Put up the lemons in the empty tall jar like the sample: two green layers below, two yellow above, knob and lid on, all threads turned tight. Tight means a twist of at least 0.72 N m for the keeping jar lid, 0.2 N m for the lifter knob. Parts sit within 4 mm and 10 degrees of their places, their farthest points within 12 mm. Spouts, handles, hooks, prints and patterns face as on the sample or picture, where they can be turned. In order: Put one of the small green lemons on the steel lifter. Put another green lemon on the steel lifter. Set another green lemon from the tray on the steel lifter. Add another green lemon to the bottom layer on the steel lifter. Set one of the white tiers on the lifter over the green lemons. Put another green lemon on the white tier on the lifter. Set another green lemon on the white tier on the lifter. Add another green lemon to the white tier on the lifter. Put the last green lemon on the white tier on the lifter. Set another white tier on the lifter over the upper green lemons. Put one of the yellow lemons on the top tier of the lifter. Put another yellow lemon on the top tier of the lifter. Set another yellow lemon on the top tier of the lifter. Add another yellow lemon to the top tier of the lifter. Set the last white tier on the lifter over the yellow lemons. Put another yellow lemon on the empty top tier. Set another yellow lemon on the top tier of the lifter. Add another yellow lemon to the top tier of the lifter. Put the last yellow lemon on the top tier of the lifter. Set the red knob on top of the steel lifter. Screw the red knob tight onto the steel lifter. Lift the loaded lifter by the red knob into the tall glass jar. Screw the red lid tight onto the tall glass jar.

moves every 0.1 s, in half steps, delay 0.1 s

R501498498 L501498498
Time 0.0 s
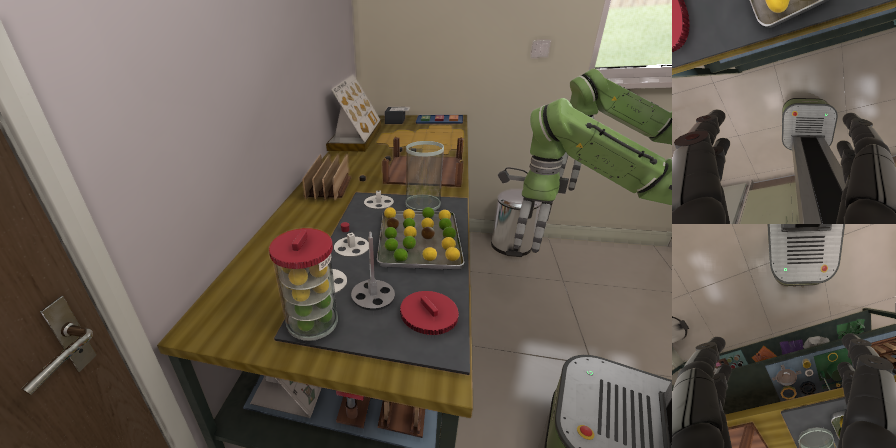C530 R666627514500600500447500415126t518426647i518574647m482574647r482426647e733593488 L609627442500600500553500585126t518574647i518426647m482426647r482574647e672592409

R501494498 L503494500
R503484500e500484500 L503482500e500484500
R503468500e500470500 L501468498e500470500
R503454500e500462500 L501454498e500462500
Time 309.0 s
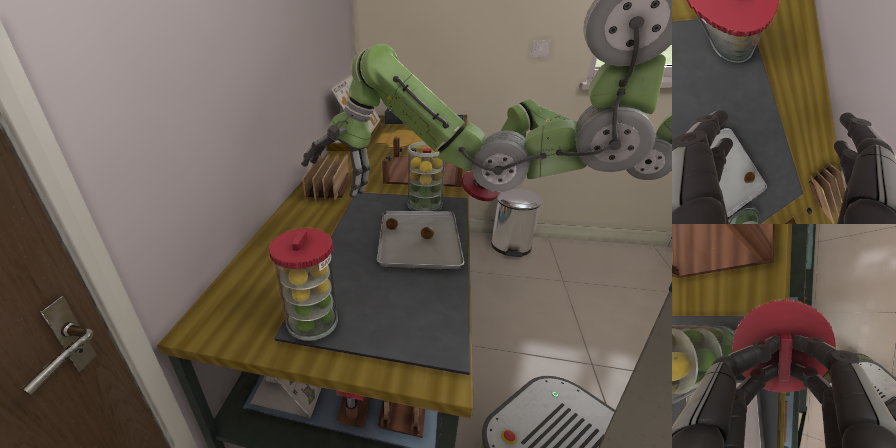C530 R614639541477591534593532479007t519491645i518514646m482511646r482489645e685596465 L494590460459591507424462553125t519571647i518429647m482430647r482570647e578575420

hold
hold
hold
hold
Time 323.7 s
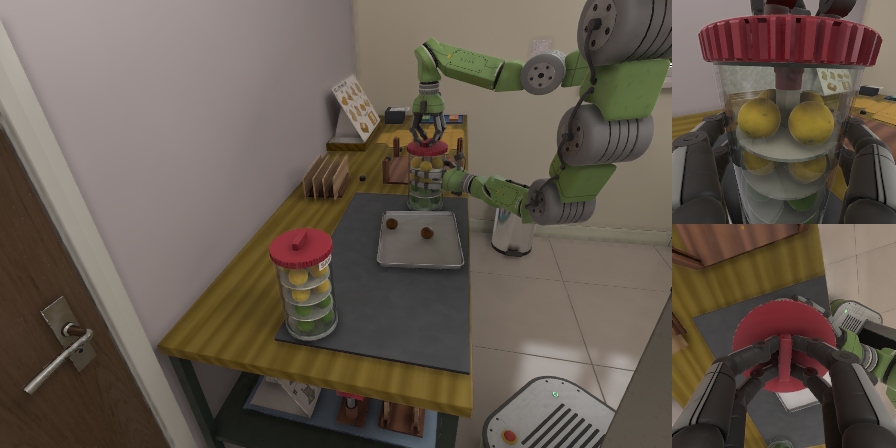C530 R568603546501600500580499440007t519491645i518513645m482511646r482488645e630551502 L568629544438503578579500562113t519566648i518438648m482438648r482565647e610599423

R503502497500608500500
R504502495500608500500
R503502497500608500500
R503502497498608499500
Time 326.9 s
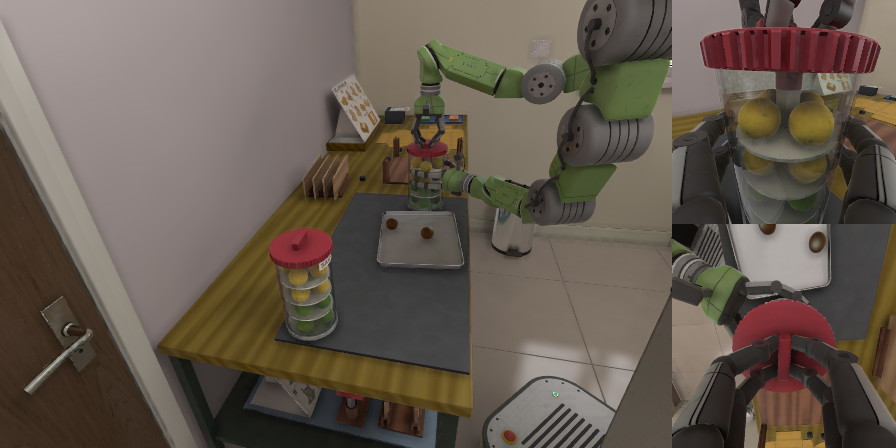C530 R568604546499600500404499529007t519490645i518513645m482510645r482488646e631556502 L568629544438503579579500562112t519566648i518438648m482438648r482565647e610599423

hold
Ri499456467m499456465r499542472
Rt500524486i499465478m499464476r499534481 Lt500476504i500548498m500548498r500450499
Rt500509496i500486494m500486494r500513495 Lt500492502i500516502m500516502r500483503
Rt500499500i500500501m500500501r500500501 Lt500501500i500499500m500499500r500501500
Rt500499500i500501500m500501500r500499500 Lt500501500i500499500m500499500r500501500
Rt500498500i500501500m500501500r500499500 Lt500501500i500499500m500499500r500501500
Rt500498499i500501499m500502499r500498499 Lt500502501i500499501m500499501r500501501
Rt500494500i500505500m500507500r500495501 Lt500505500i500494501m500494501r500505501
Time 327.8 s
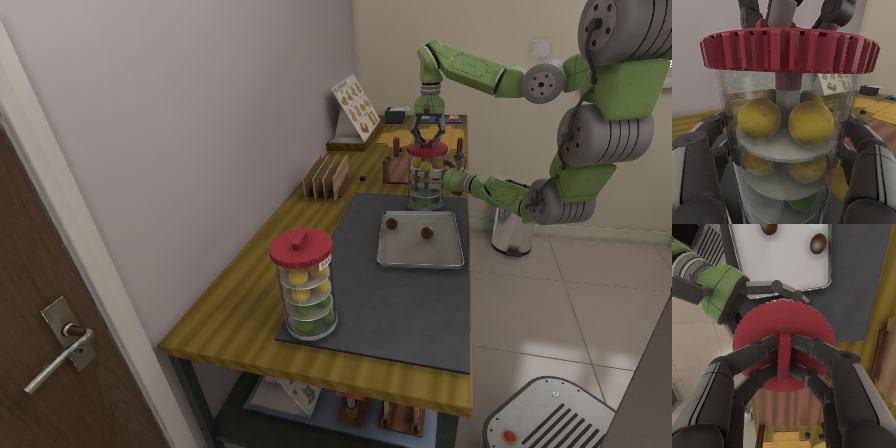C530 R568604546498600500404498528012t519488646i518516646m482512646r482486646e631556502 L568629544438503578579500562118t519569648i518435647m482435647r482568646e610599423

Rt499490501i500509500m500511500r500491501 Lt500510496i500487497m500487497r500511498
Ri500510500m500513500r500490501 Lt500508496r500509497
Rt499493501i500507500m500509500r500489501 Lt500505497
Rt500494501i500501501m500502501r500490502 Lt500501499
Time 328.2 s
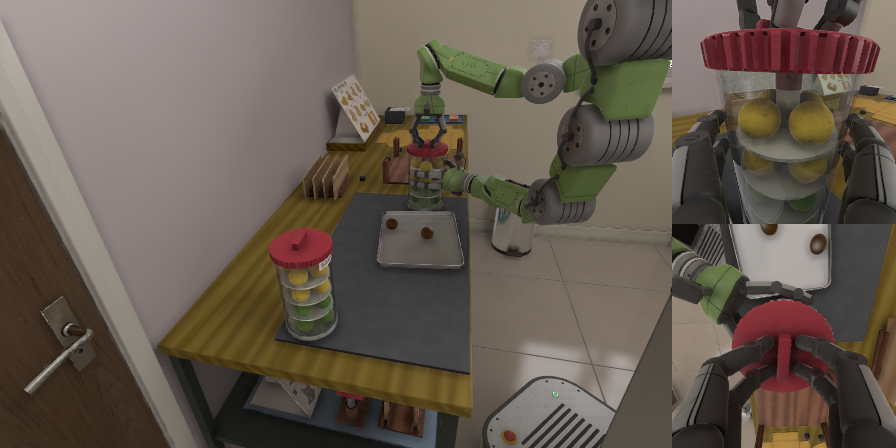C530 R568604546498600500404498527026t519481646i518523646m482521646r482481646e631556502 L568629544438503578579500562126t519578645i518425646m482425646r482577645e610599423

Ri500498501
Rt500501500i500496499m500497499r500501500
Rt500508498i500490497m500490497r500510498
Rt500514496i500485495m500484495r500517495
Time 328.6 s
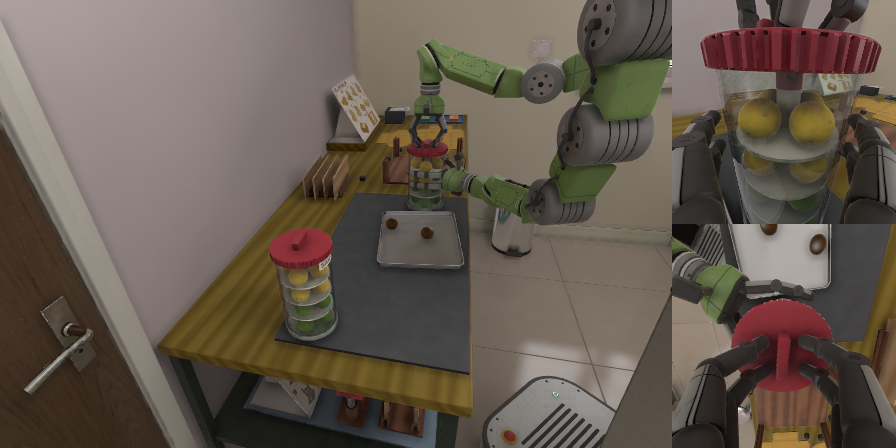C530 R568604546498600500404498527031t519476646i518523647m482524647r482477646e631555502 L568629544438503578578500562126t519579644i518422645m482422645r482579644e610599423

Rr500516495
Rt500507499i500493499m500493499r500508498
Rt500490503i500507503m500510504r500491503
Rt500486504i500510503m500513504r500489503
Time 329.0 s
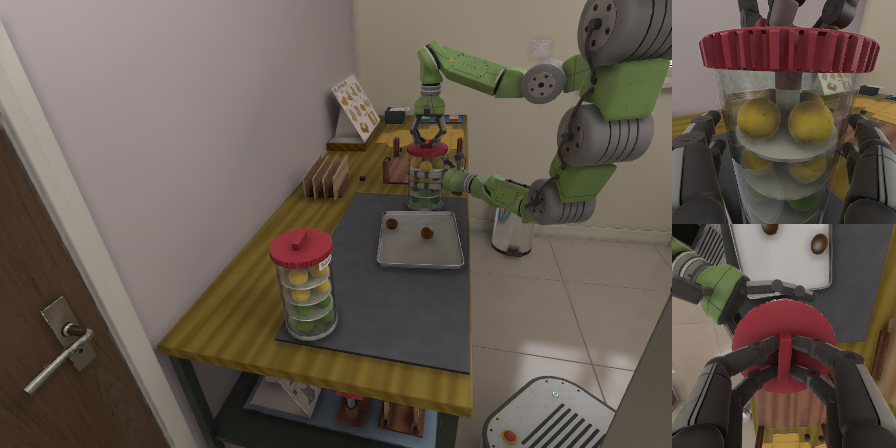C530 R568604546498600500404499527011t518489643i518515644m482512643r482486644e631556502 L568629545438503578578500562126t519579644i518422645m482422645r482579644e610599423

Rt500487503i500510503m500513503r500488503
Rt500491502i500508502r500489503
Ri500503501
Ri500502500m500501500r500493502
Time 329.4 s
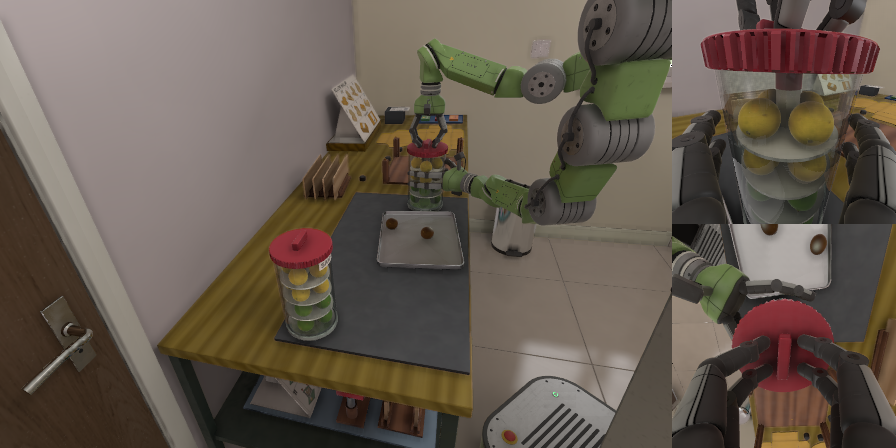C530 R568604546498600500404498527031t518477647i518524647m482524647r482478646e631556502 L568629544438503578578500562126t519579644i518422645m482422645r482579644e610599423

R504496498i500501500m500498500 L509498492
R505482497m500497500 L520494475
R507462495500500503500t500502500i500498500 L533492460
R509446492505500507500t500503499i500498499r500503499 L542490446500500500500
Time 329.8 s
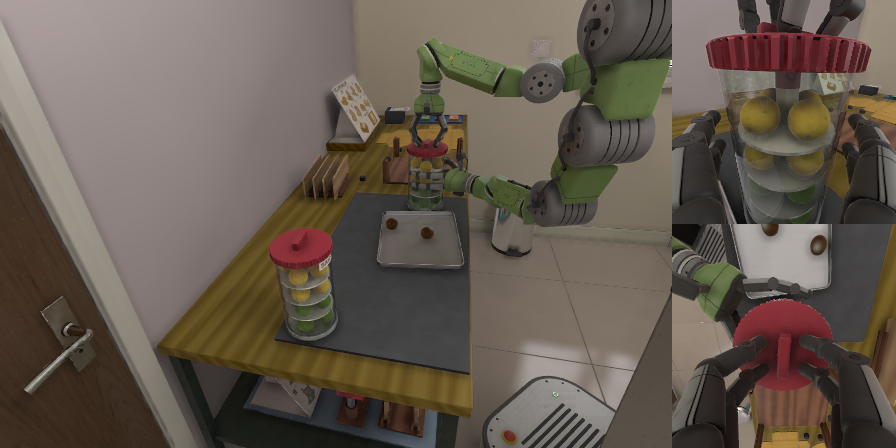C530 R568603546499600500404499527036t518473647i518525647m482524647r482472648e631555502 L570628542438503579579500562126t519579644i518422645m482422645r482579644e610600420

R515442489511500512500t500504499r500505498 L547488440
R521446484515500520500r500505499 L547488440
R525452482518500525500 L542490446
R526456485519500524500r500502500 L535492459
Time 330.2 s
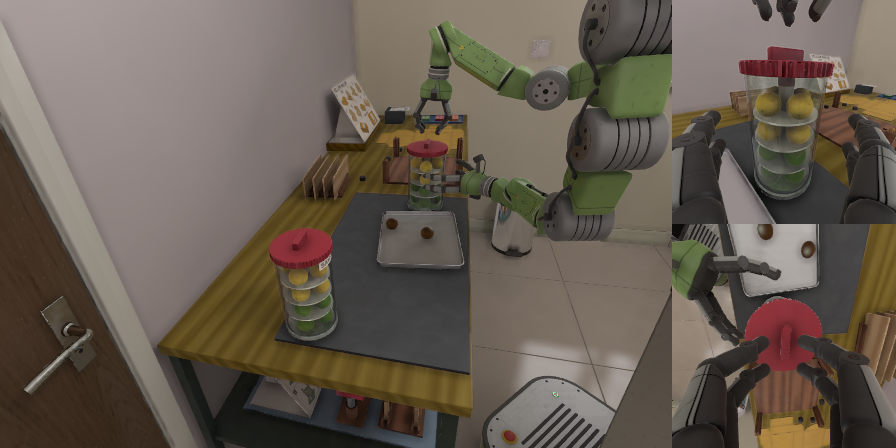C530 R570591544488599507404487527030t518477647i518523646m482523647r482476647e635561499 L580626530438504579579500562126t519579644i518422644m482422644r482579644e611601408

R522462487515500520500 L522494474
R515474492511500515500 L509498489
R508486494506500508500
R503494497
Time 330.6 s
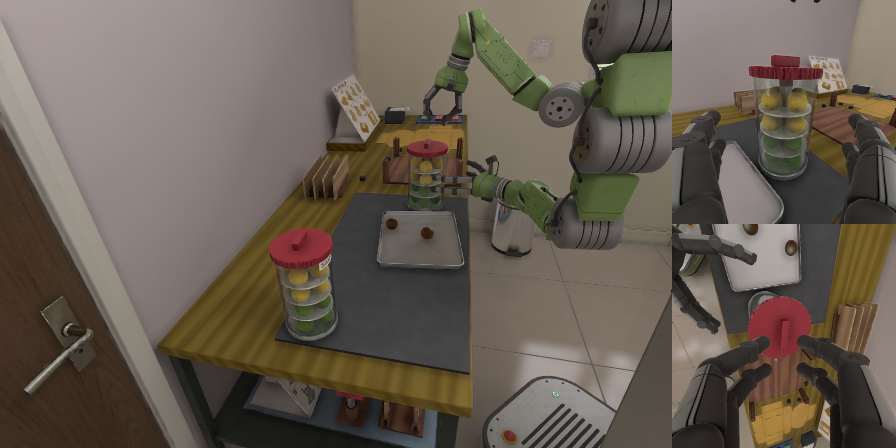C530 R574583542473594519408469524030t518477646i518523646m482523647r482477647e641570494 L585625524438503579579500562126t519579644i518422644m482422644r482579644e610601402

R501498498
R501498498500500500500
hold
hold
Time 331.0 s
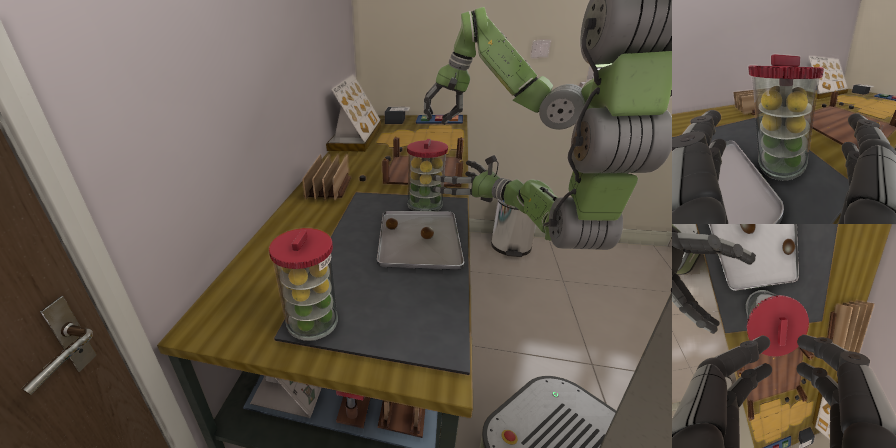C530 R574582541472594520408468524030t518477646i518523646m482523647r482477647e642570494 L584626524438503579579500562126t519579644i518422644m482422644r482579644e610601402

hold
hold
hold
hold
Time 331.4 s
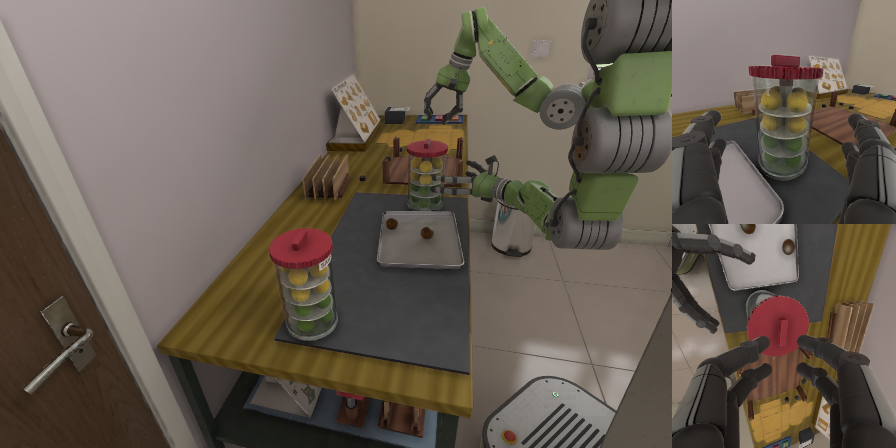C530 R574582541472594520408468524030t518477646i518523646m482523647r482477647e642570494 L584625524438503579579500562126t519579644i518422644m482422644r482579644e610601402

hold
hold
hold
hold
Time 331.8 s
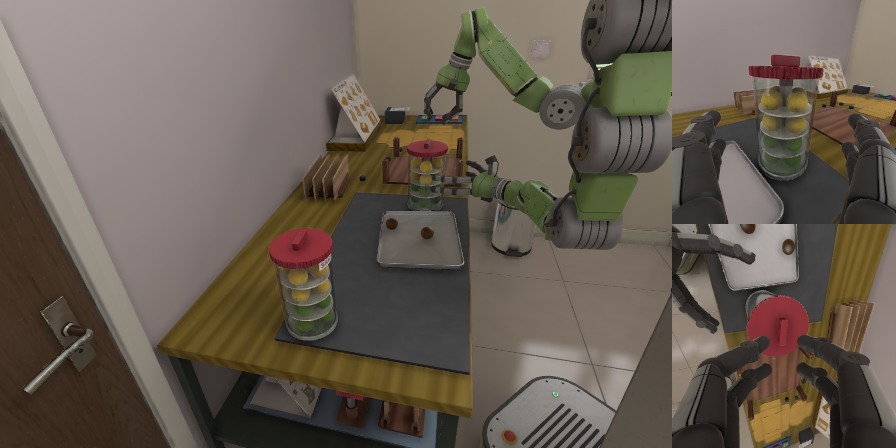C530 R574582541472594520408468524030t518477646i518523646m482523647r482477647e642570494 L584625524438503579579500562126t519579644i518422644m482422644r482579644e610601402

done
